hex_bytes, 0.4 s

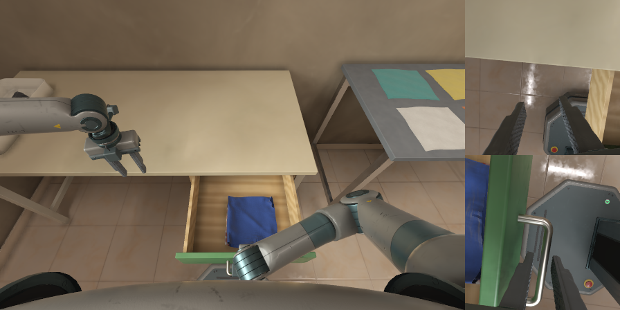R 44 803 61, 0 100 0, 1 0 -100, 27. L -331 588 346, 0 100 0, 97 0 24, 51. Base. Head 0 55. Camera 1500, 0 82 57, 100 0 0

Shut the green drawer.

7FC7BB7FA8167EA828FFF80080080080080080099A800800800800800
